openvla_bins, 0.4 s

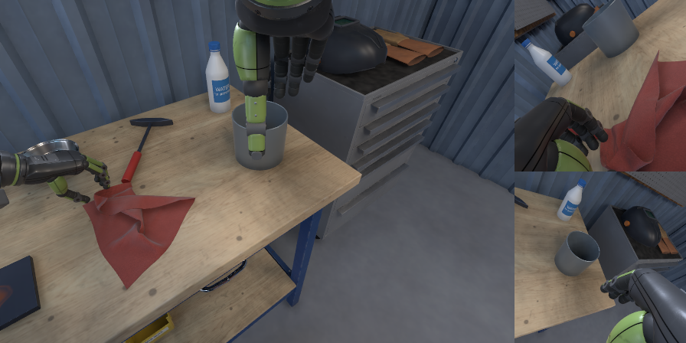R 8 -63 293, 0 73 69, 15 -68 72, 96, tips 15 -12 123, 21 106 124, 4 106 125, -13 107 122, -28 104 102. L -368 43 618, 18 58 80, -68 65 -32, 33, tips 15 -23 124, 21 -71 125, 4 -69 125, -12 -66 121, -28 -72 110. Camera 503, 0 -73 -69

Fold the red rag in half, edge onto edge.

128 128 128 128 128 128 255 128 128 128 128 128 128 128 128 128 128 128 128 128 128 128 176 102 102 117 128 145 87 128 126 128 128 130 128 128 128 128 128 126 128 128 128 128
